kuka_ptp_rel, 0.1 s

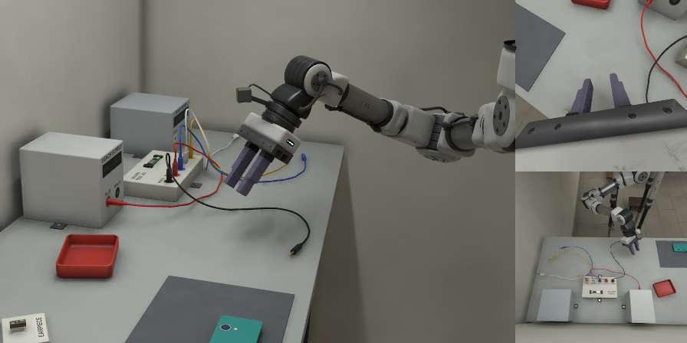R joints 69 66 -77 128 -103 79 -1, 695 50 100, 36 46 -81, 81 -59 3, 30. Torso joints 648. Camera 303 1064 524, 31 -89 -34, -93 -35 6

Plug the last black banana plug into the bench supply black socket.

PTP_REL {A1 3.15, A2 -1.08, A3 -0.90, A4 1.63, A5 3.09, A6 1.20, A7 -5.90}
SET_torso({t1 1.6})
